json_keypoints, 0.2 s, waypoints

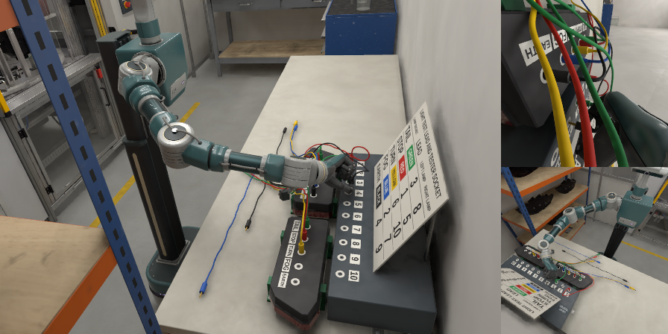R 758 -286 110, 81 9 -58, -7 100 7, 1, tips 17 36 106, 19 58 107, 6 45 62, -10 43 55, -22 42 51. Base. Camera 776 -1198 788, -28 79 -55, 96 27 -10
{"arm": {"points": [660.9, -297.5, 179.6, 758.7, -296.6, 109.3, 757.3, -275.7, 110.7], "thumb": [17.4, 35.7, 105.6], "index": [18.9, 57.9, 107.3], "middle": [6.3, 45.4, 62.0], "ring": [-10.3, 43.2, 55.3], "little": [-22.0, 42.5, 50.6]}, "base": [0.0, 0.0, 0.000]}

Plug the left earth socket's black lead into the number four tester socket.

{"arm": {"points": [655.3, -297.7, 176.7, 752.9, -296.3, 106.2, 751.5, -276.4, 107.6], "thumb": [19.0, 43.3, 102.3], "index": [19.9, 50.1, 103.1], "middle": [6.3, 44.6, 62.6], "ring": [-10.6, 43.7, 55.5], "little": [-21.6, 41.9, 50.4]}}
